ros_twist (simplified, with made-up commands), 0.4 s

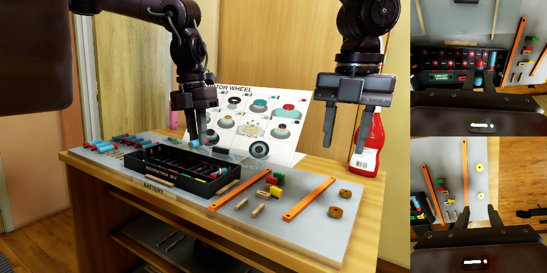R 474 -352 156, 0 0 -100, 0 -100 0, 40. L 454 -43 109, 0 -17 -98, -1 -98 17, 17. Base. Camera -25 -410 280, 78 57 -26, 59 -80 3

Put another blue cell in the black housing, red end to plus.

right_twist: {linear: {x: 0.000, y: -0.001, z: 0.000}, angular: {x: 0.00, y: 0.00, z: 0.00}}
right_gripper: {position: 0.040}
left_twist: {linear: {x: 0.017, y: -0.079, z: -0.111}, angular: {x: -0.07, y: 0.02, z: 0.01}}
left_gripper: {position: 0.000}
cmd_vel: {linear: {x: 0.000, y: 0.000}, angular: {z: 0.000}}
